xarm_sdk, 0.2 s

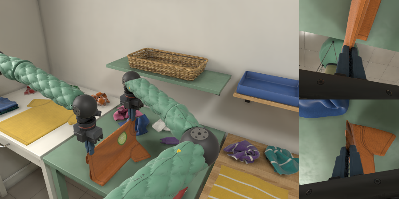R 853 -3 948, 0 0 -100, -1 -100 0, 5. L 555 -3 949, 0 0 -100, 0 -100 0, 3. Base. Camera 61 -545 1558, 77 43 -46, 50 -87 3
right.set_servo_cartesian([852.9, -3.1, 948.1, 180.0, 0.0, -0.5])
right.set_gripper_position(37)
left.set_servo_cartesian([554.9, -2.6, 948.8, 179.8, 0.1, 0.0])
left.set_gripper_position(26)
base.move(0.0, 0.0, 0.0)

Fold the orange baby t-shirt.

right.set_servo_cartesian([853.4, 3.5, 945.4, 179.2, 0.1, -0.5])
right.set_gripper_position(48)
left.set_servo_cartesian([554.7, 4.4, 945.4, 179.3, 0.1, 0.0])
left.set_gripper_position(0)
